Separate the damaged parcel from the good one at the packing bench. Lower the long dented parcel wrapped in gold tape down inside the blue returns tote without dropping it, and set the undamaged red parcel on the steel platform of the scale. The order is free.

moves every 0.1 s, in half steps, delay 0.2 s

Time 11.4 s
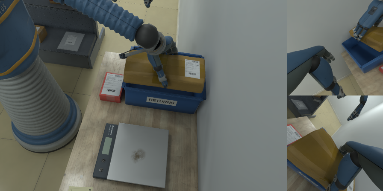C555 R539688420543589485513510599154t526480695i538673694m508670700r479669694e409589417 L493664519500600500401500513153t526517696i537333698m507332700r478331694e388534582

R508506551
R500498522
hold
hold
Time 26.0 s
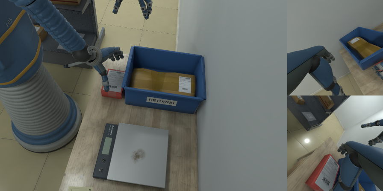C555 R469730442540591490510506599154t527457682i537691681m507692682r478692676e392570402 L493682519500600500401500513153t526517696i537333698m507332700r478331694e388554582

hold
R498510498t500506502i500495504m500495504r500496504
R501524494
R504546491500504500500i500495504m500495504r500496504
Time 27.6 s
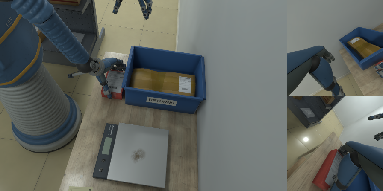C555 R472745439539591489514506599154t527472690i537677693m507673697r478674691e400583400 L493682519500600500401500513153t526517696i537333698m507332700r478331694e388554582

Rm500499500r499494501
Rt500507502i500497501m500498500r500499500
Rt500515505i500494503m500497500
Rt500519505i500491503m500495500
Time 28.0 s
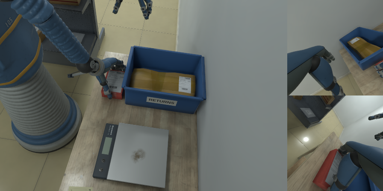C555 R472745439539591489514506599154t526472691i537678692m507669699r478668693e400583400 L493682519500600500401500513153t526517696i537333698m507332700r478331694e388554582

Rt500515504m500494501r500497501
Ri500490503m500492501r500496501
Rm500491502r500495501
hold
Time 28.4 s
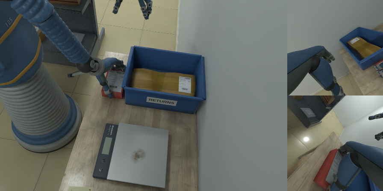C555 R472745439539591489514506599154t526480693i537676693m507670698r478670693e399583400 L493682519500600500401500513153t526517696i537333698m507332700r478331694e388554582

hold
R496486499
R494468501
R481442502
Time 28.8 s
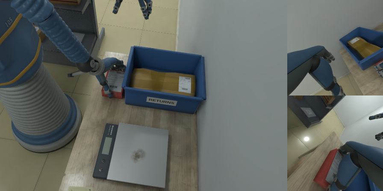C555 R472745438539591488514507599154t527480694i537675693m507670699r478669693e399582401 L493682519500600500401500513153t526517696i537333698m507332700r478331694e388554582

R471422502
R460422504t496510502
R462436505
R473462503
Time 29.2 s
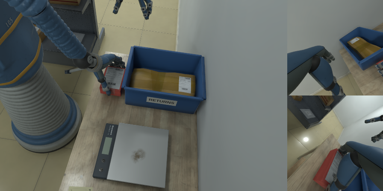C555 R469737439540591489514506599154t529480694i537676692m507670699r478669693e396576400 L493683519500600500401500513153t526517696i537333698m507332700r478331694e388554582

R485482501
Rt496509502i500491504r500495502
hold
hold
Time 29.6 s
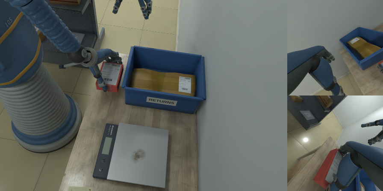C555 R466730440540591489514506599154t528480694i537676693m507670699r478669693e391569400 L493682519500600500401500513153t526517696i537333698m507332700r478331694e388554582

hold
hold
hold
R496496499
